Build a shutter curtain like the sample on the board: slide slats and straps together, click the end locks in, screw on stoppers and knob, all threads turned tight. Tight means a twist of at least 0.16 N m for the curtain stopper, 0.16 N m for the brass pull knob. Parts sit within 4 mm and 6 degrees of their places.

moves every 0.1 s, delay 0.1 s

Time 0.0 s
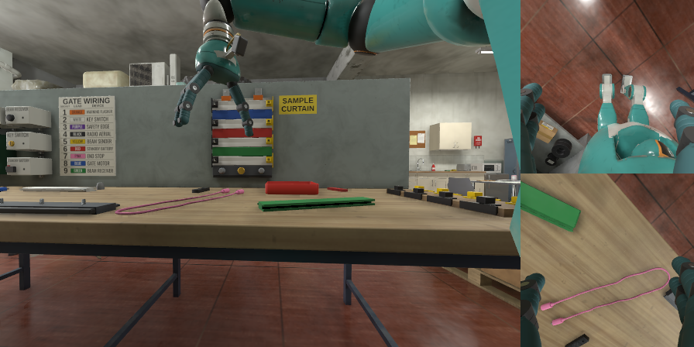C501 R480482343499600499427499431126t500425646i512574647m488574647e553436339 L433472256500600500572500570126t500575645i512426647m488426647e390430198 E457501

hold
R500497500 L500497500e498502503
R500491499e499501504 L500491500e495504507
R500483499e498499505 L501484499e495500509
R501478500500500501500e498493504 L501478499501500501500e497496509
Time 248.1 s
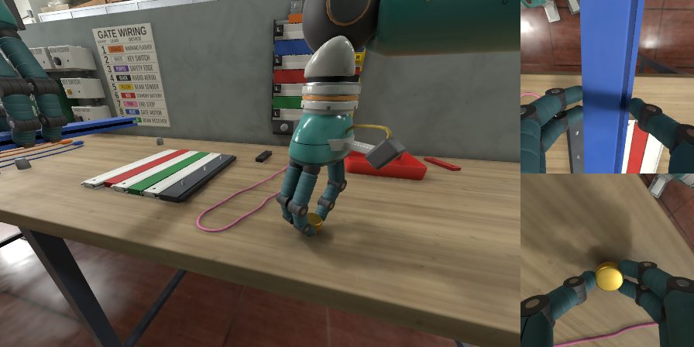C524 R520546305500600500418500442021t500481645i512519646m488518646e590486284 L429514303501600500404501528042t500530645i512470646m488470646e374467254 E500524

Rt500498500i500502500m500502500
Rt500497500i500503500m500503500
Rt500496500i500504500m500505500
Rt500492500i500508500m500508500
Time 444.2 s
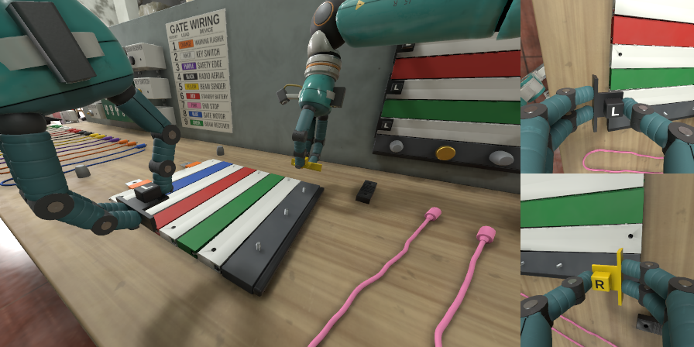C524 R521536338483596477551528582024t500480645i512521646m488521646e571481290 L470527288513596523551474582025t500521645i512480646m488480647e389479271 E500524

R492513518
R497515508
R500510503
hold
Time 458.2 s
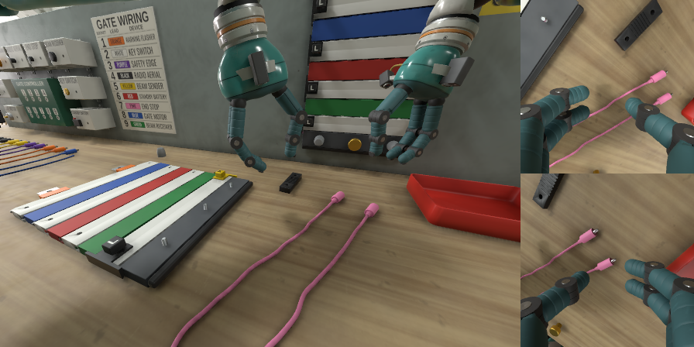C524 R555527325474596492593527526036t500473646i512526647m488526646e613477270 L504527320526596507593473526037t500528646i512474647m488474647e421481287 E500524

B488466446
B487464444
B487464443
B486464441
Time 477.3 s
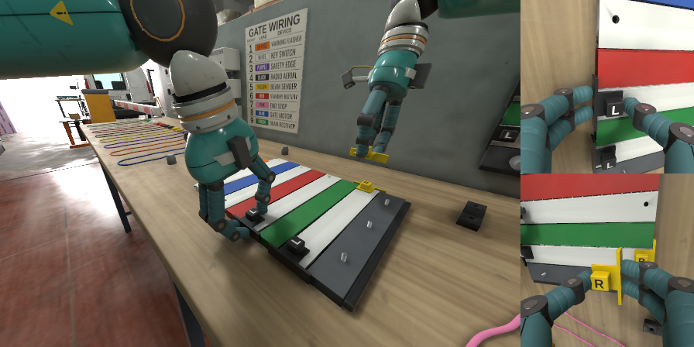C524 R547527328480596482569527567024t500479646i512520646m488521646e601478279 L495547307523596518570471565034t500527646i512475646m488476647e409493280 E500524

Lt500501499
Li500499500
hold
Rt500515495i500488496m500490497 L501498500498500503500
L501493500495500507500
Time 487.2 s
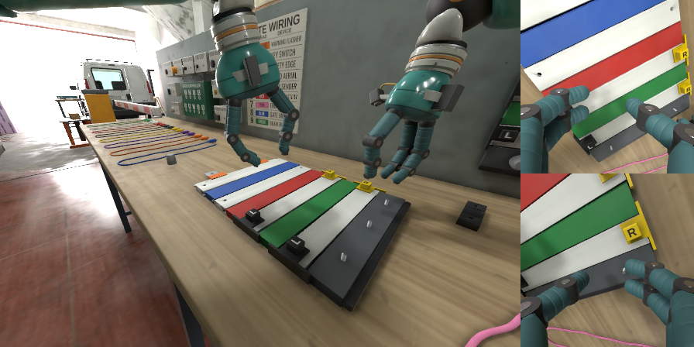C524 R553535318475597493592526529036t500473646i512526647m488526646e616480267 L502527326526596508592473527037t500528646i512474646m488473647e421481287 E500524

R500500495499502501500
hold
hold
R500501500
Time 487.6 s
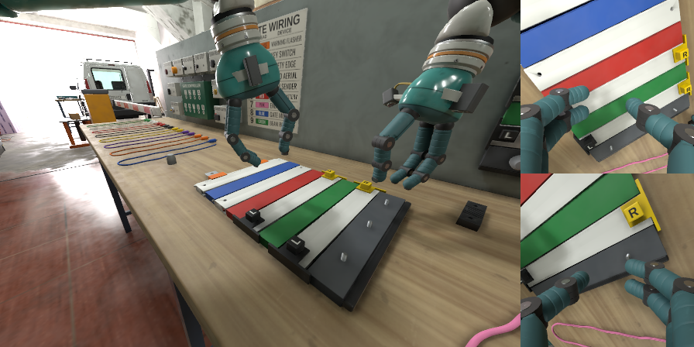C524 R553534316474596492593527527036t500473646i512526647m488526646e617480266 L502527326526596508592473527037t500528646i512474646m488473647e421481287 E500524

B500499498
B499496493
B498492485
B496488477
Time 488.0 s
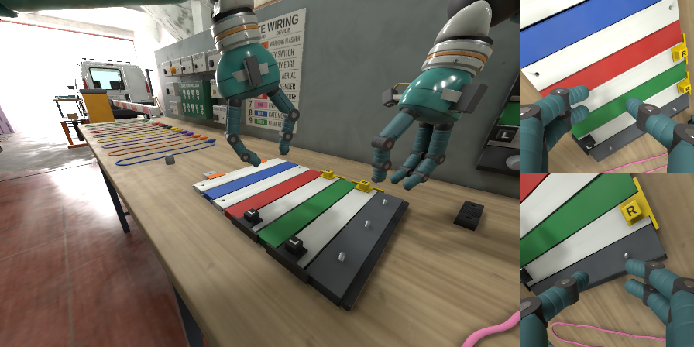C524 R553534316475596492593526527036t500473646i512526647m488526646e618480266 L502527326526596508592473527037t500528646i512474646m488473647e422481287 E500524

B495484469
B494481462
B494478456
B493474450
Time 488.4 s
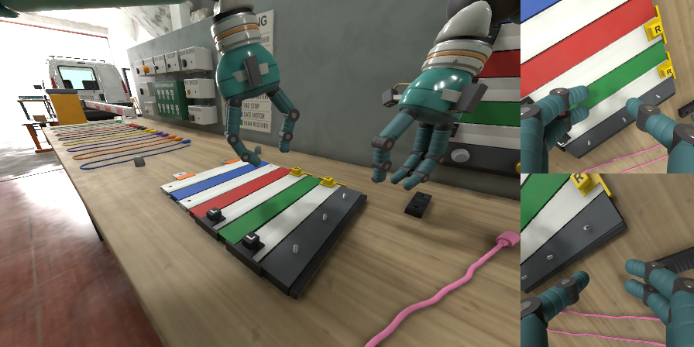C524 R553535316475596492593527527036t500473646i512526647m488526646e618480266 L502527326526596508592473527037t500528646i512474646m488473647e422481287 E500524

B491471444
B490469439
B489468435
B489466431
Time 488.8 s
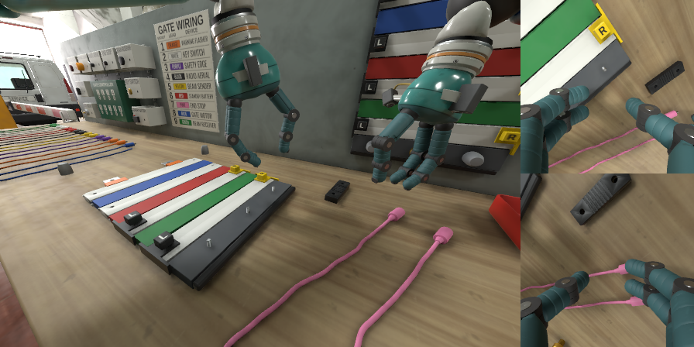C524 R553535316474596492593527527036t500473646i512526647m488526646e621480262 L502527326526596508592473527037t500528646i512474646m488473647e426481288 E500524

B489465430
B488463428
B488463427
B488463426
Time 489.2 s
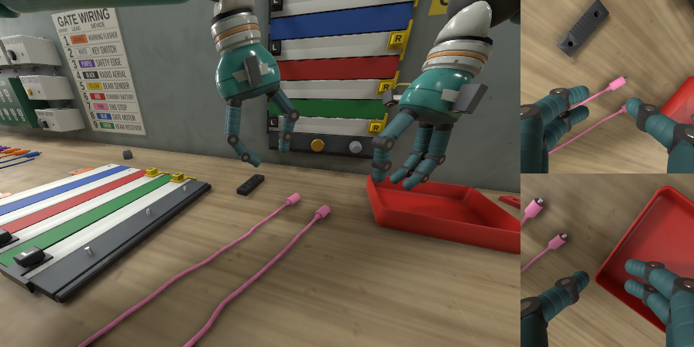C524 R553535316474596492592527527036t500473646i512526647m488526646e617480266 L502527326526596508592473527037t500528646i512474646m488473647e421481287 E500524

B488464427
B488464429
B489465432
B489467436
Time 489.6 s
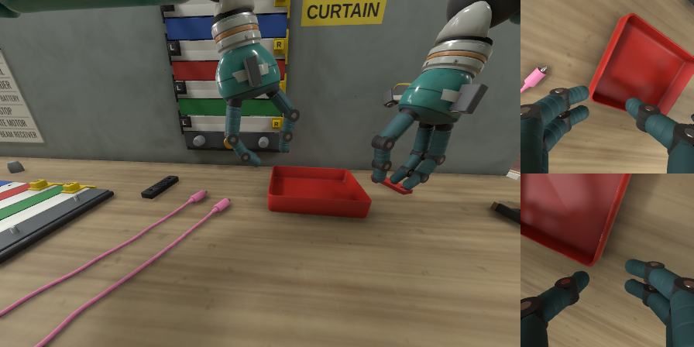C524 R553535316474596492592527527036t500473646i512526647m488526646e621480263 L502527326526596508592473527037t500528646i512474646m488473647e426481288 E500524

B490470440
B491472444
B492475449
B494478456
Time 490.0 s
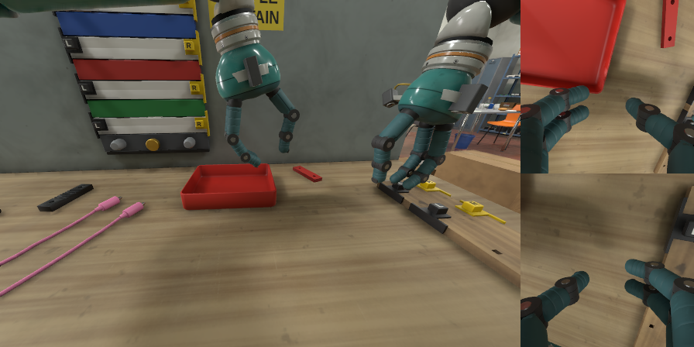C524 R553535316474596492592527527036t500473646i512526647m488526646e620480264 L502527326526596508592473527037t500528646i512474646m488473647e424481288 E500524

B495481463
B496485470
B497489477
B498492485
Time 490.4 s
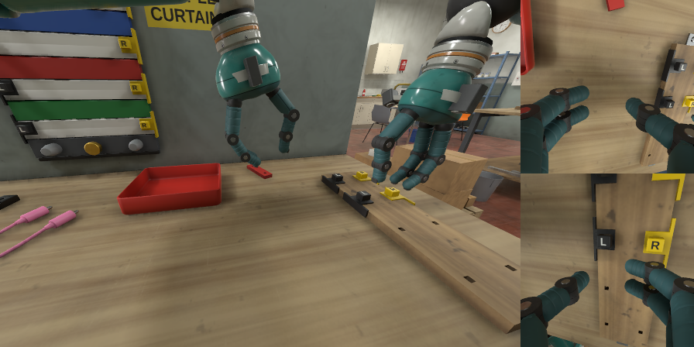C524 R553535316474596492592527527036t500473646i512526647m488526646e617480266 L502527326525596508592473527037t500528646i512474646m488473647e421481287 E500524

B499496493
hold
hold
hold
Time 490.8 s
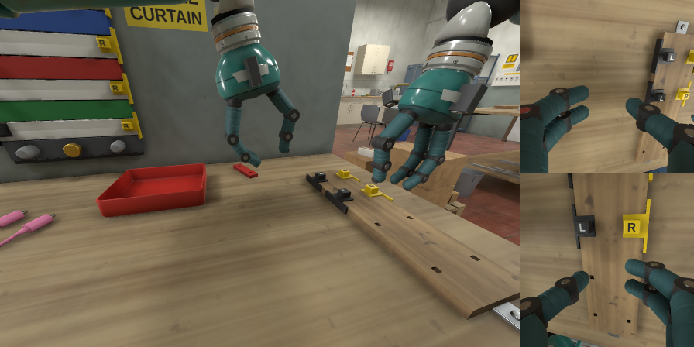C524 R553535316474596492592527527036t500473646i512526647m488526646e617480266 L502527326526596508592473527037t500528646i512474646m488473647e421481287 E500524

hold
hold
R500500508
R500500517
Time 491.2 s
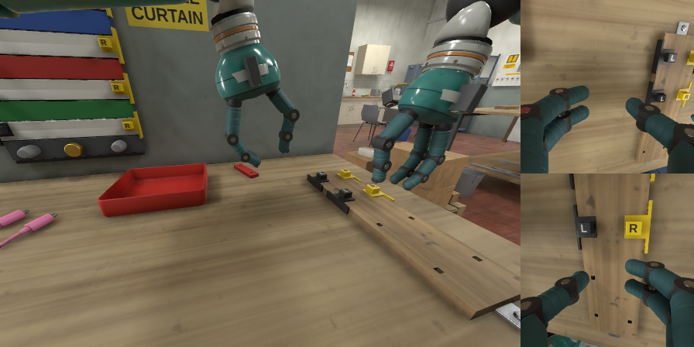C524 R553535318474596492593527527036t500473646i512526647m488526646e617480267 L502527326526596508592473527037t500528646i512474646m488473647e421481287 E500524

R501500525
R501500529500501500500
R501500524
R500500516
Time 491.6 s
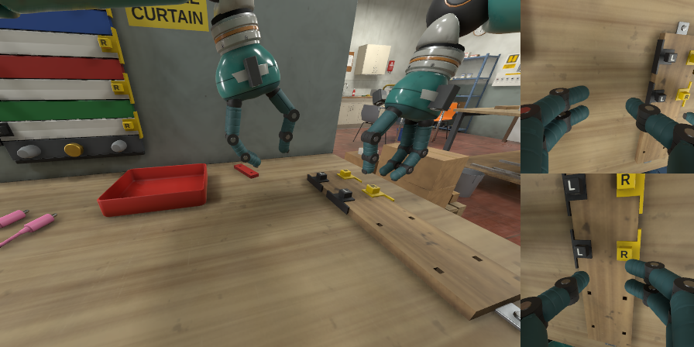C524 R554535329474596492593527526036t500473646i512526647m488526646e610481272 L502527326526596508592473527037t500528646i512474646m488473647e421481287 E500524

R500500508
R500500502
hold
hold
hold
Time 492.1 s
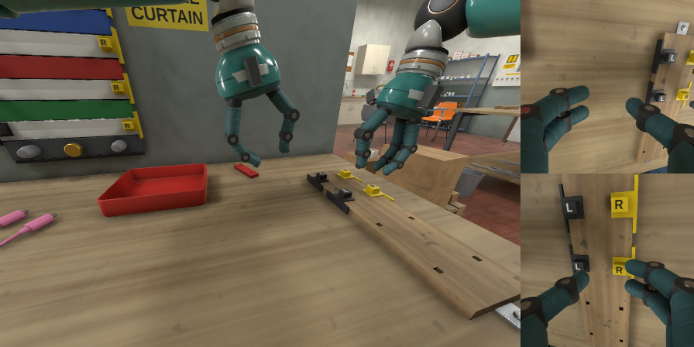C524 R554535331474596493593527526036t500473646i512526647m488526646e609481274 L502527326526596508592473527037t500528646i512474646m488473647e421481287 E500524

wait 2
R500499501
hold
R499500500
hold
R501502499
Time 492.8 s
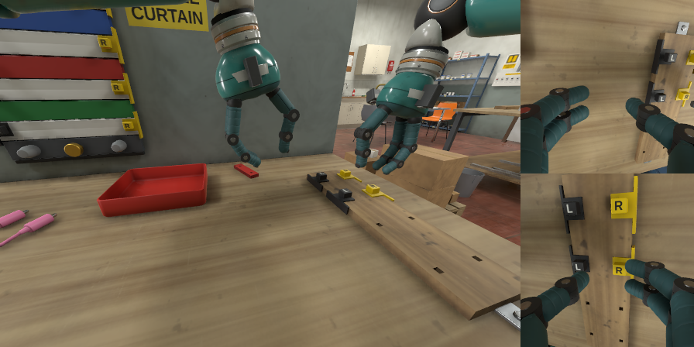C524 R553534331474596493593527526036t500473646i512526647m488526646e609481274 L502527326526596508592473527037t500528646i512474646m488473647e421481287 E500524

R504508498
R507514496
R507517496500501500500
R505516496
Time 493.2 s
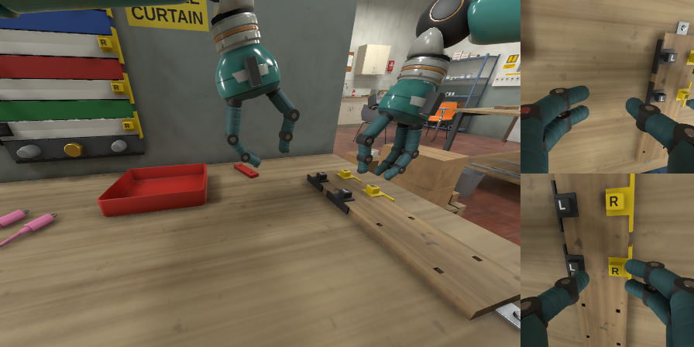C524 R556540330475596493593526526036t500473646i512526647m488526646e611483272 L502527326526596508592473527037t500528646i512474646m488473647e421481287 E500524

R502515498
R501515500
R500514500
R500512500
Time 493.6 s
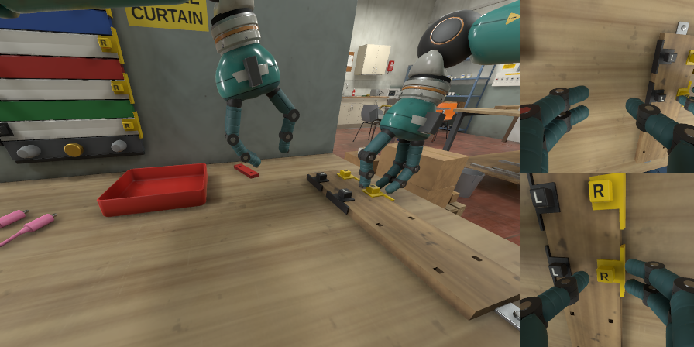C524 R557545329475596493593527525036t500473646i512526647m488526646e611486271 L502527326526596508592473527037t500528646i512474646m488473647e421481287 E500524

R500506500
hold
hold
R500501500
R500502500t500505499i500496500m500497500
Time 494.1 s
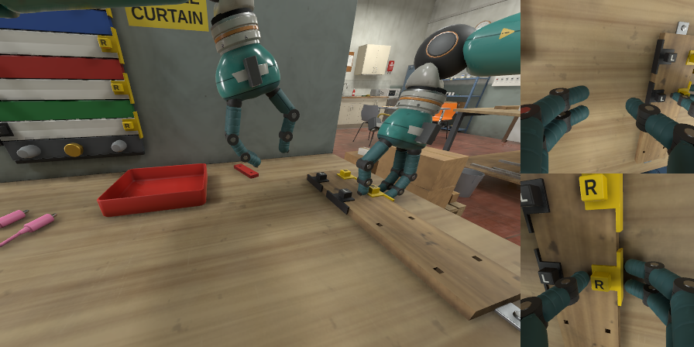C524 R556548329475596493593526525036t500473646i512526646m488526646e611487271 L502527326526596508592473527037t500528646i512474646m488473647e421481287 E500524

Rt500506499m500496500
Rt500505500i500496501
Rt500505500i500496500m500496500
Rt500505500i500501500m500496500
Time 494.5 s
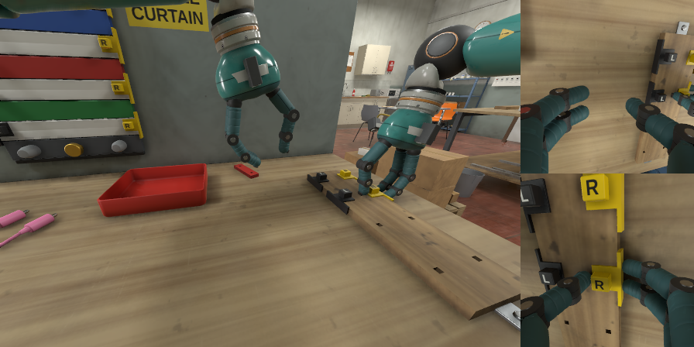C524 R556548329474596493593527526030t500476646i512523647m488522647e611487271 L502527326526596508592473527037t500528646i512474646m488473647e421481287 E500524

Rt500506499i500500499m500501500
Rt500507499
hold
hold
Rt500506499i500500501
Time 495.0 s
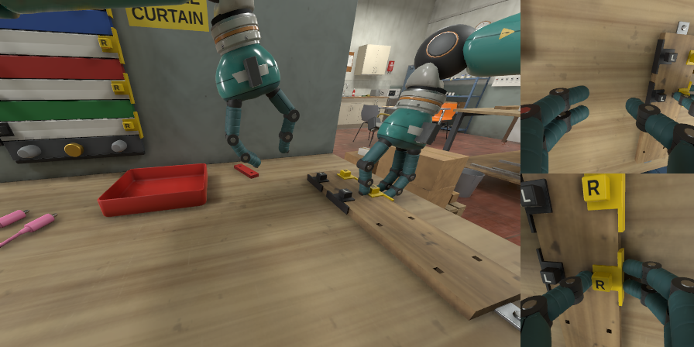C524 R556547329474596493593527526029t500478646i512524646m488524647e611487271 L502527326526596508592473527037t500528646i512474646m488473647e421481287 E500524

hold
Rt500506499
Rt500504499i500497499m500498500
Rt500510497i500492498m500494499
Rt500515494i500488496m500489497
Rt500517493i500488496m500489496
Rt500517494m500489497
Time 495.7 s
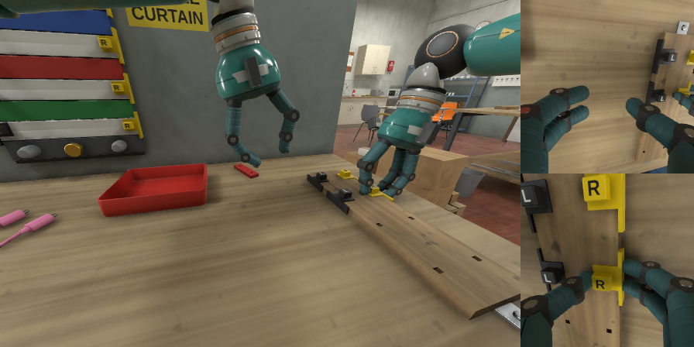C524 R556547329474596493593527526025t500480645i512522646m488522646e611487271 L502527326526596508592473527037t500528646i512474646m488473647e421481287 E500524

Rt500516494
Ri500489497
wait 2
R501494500
R501485500 L502500500
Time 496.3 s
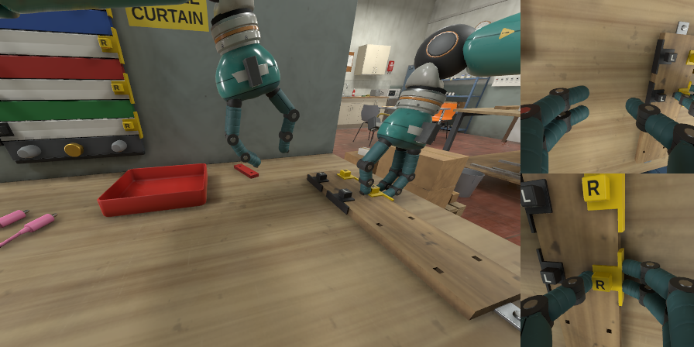C524 R556547329474596493593527525024t500480645i512522647m488522646e611486271 L502527326526596508592473527037t500528646i512474646m488473647e421481287 E500524

R500477500 L509501500
R501475500500499500500 L519504499
R508479502500497500500 L530507498
R516483506500494500500 L540509498500501500500
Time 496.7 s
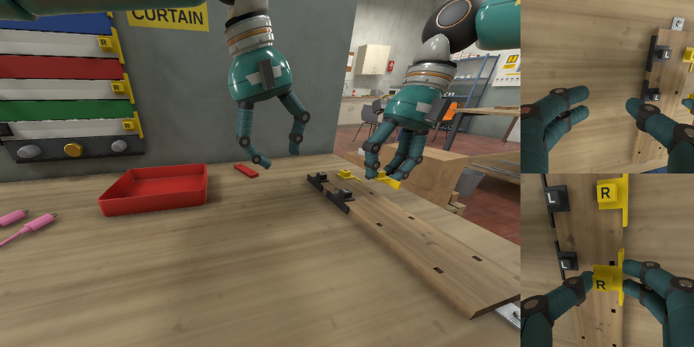C524 R559536330475596492592526529024t500481645i512522647m488522646e612482271 L512529325526596508592473527037t500528646i512474646m488473647e429482288 E500524

R527487510500489500500 L545510498
R535489513500485500500 L546509498
R541490515500482500500 L544509498500500500500
R542491515500482500500 L539508498
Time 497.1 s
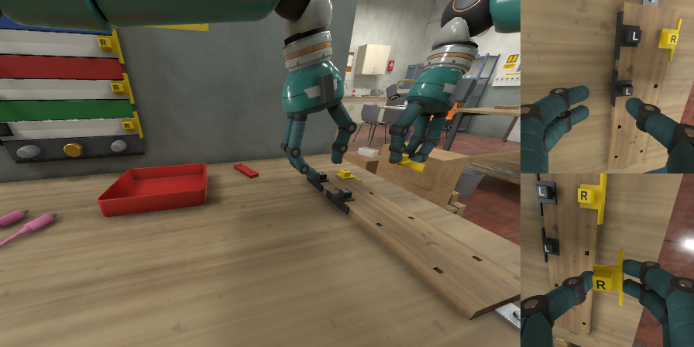C524 R572531335477596487585527546024t500481645i512522647m488522646e610478272 L529533325526596507593473526037t500528646i512474646m488473647e447482289 E500524

R539491514500483500500 L529506499500501500500
R535492513501484500500 L519503500
R525494510501488500500 L508502500
R516496506500493499500 L502501499
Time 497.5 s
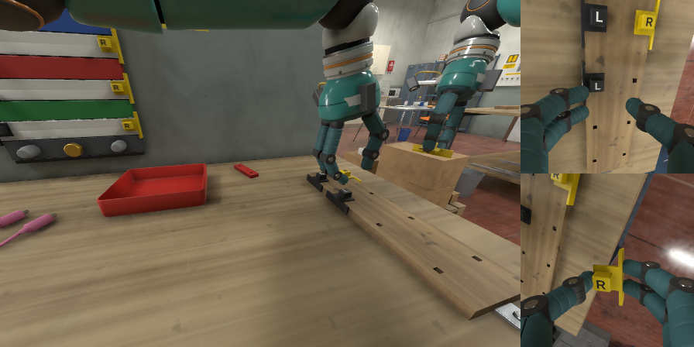C524 R587528340479596483572527564024t500481645i512522647m488522646e606476276 L538535324525596507593474525037t500528646i512474646m488473647e457482288 E500524

R508498503500496499500
hold
hold
hold
hold
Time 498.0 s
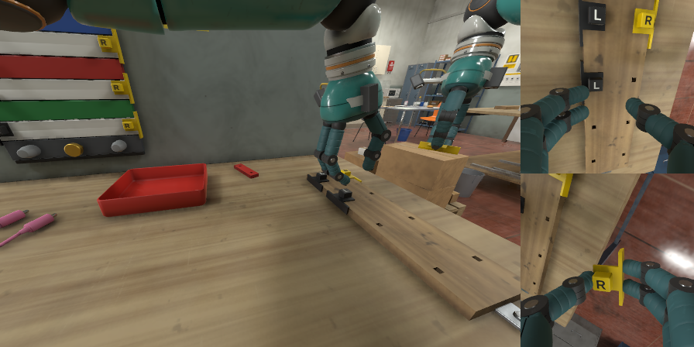C524 R590527341481597482570526566024t500481645i512522647m488522646e604475277 L538535324526596507593473525037t500528646i512474646m488473647e457482288 E500524

hold
L499499501
hold
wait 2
Rt500515495i500488496m500488496 L497508501500499500500
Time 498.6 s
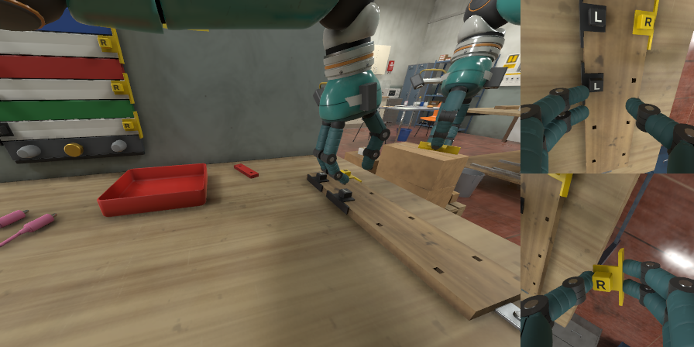C524 R590527341481597482570526566024t500481645i512522647m488522646e604475277 L538535325526596507593473526037t500528646i512474646m488473647e457482288 E500524

L494516502
L494518502
R500500500 L497517502
L499515501
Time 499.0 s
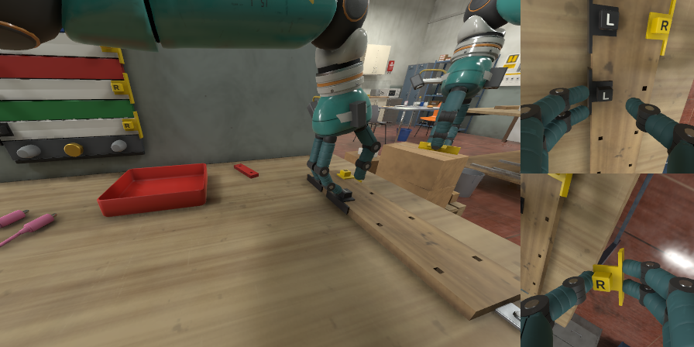C524 R590527341481597482570526566024t500480645i512522646m488522646e604475277 L536542326525596507593474526037t500528646i512474646m488473647e455486287 E500524

L500515499
L500513500500499499500
L500511500
L499507500
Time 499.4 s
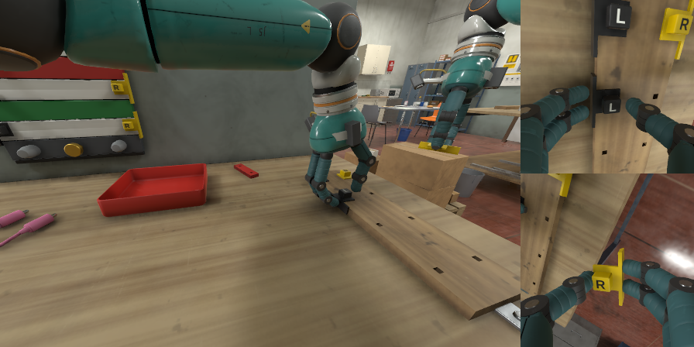C524 R590527341481597482570526566024t500480645i512522646m488522646e604475277 L536548325526596507592473527037t500528646i512474646m488473647e455489287 E500524

hold
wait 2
L500501500t500496500i500504500m500504500
Lt500495500m500505500
Lt500495500i500504500m500505500
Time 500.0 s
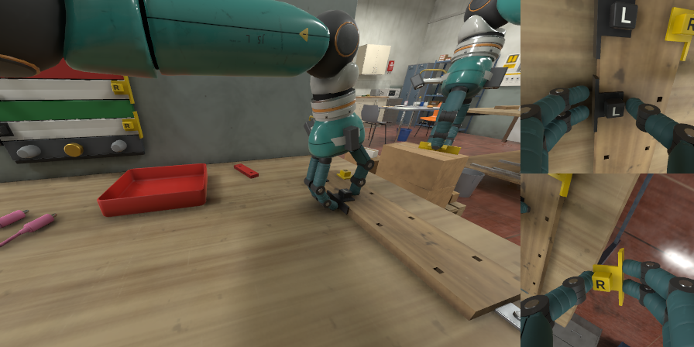C524 R590527341481597482570526566024t500480645i512522646m488522646e604475277 L536548325526596507592473527034t500526645i512475646m488475647e454490287 E500524

Lt500495500i500504500m500505500
Lt500495500i500504500m500505500
Lt500499500i500504500m500501500
L500501500t500496498i500502499m500502499
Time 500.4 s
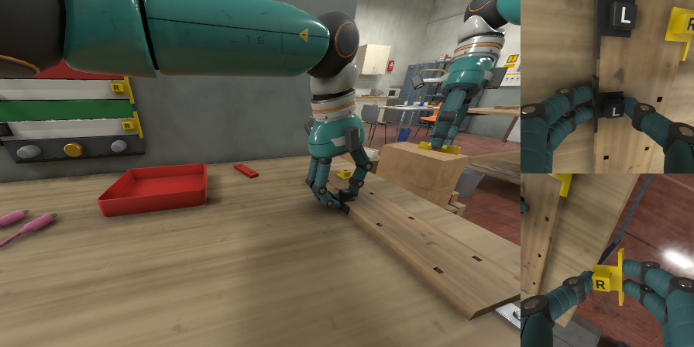C524 R590527341481597482570526566024t500480645i512522646m488522646e604475277 L536548325526596507592473527028t500524646i512479647m488479647e454489287 E500524

Lt500490496i500505498m500507497
Lt500484494i500509497m500511496
Lt500484494i500510496m500512496
Li500510497
